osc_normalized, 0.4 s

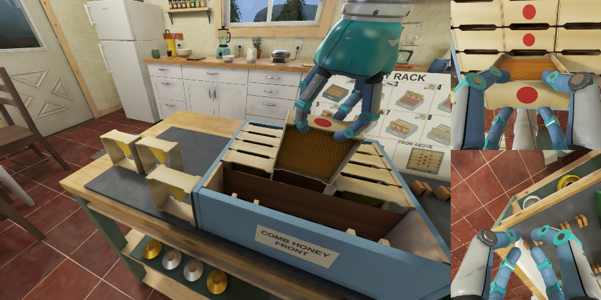R 316 -424 213, 2 -2 -100, 92 38 1, 22, tips 0 -18 123, 18 0 123, 0 18 123, -18 0 123. L 440 25 247, 11 8 -99, 78 -63 3, 55, tips 0 34 123, 34 0 123, 0 -34 123, -34 0 123. Base. Head 28 34. Camera 154 42 358, 73 39 -56, 48 -88 0

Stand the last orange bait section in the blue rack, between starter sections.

[0.000, 0.000, 0.000, 0.000, 0.000, 0.000, 0.65, 0.000, 0.000, 0.000, 0.000, 0.000, 0.000, 0.000, 0.000, 0.000, 0.000, 0.000, 0.000, 0.008, -0.030, -0.041, -0.013, -0.005, 0.000, 0.36, 0.000, 0.000, 0.000, 0.000, 0.000, 0.000, 0.000, 0.000, 0.000, 0.000, 0.000, 0.000, 0.000, 0.000, 0.000, 0.000, 0.000]
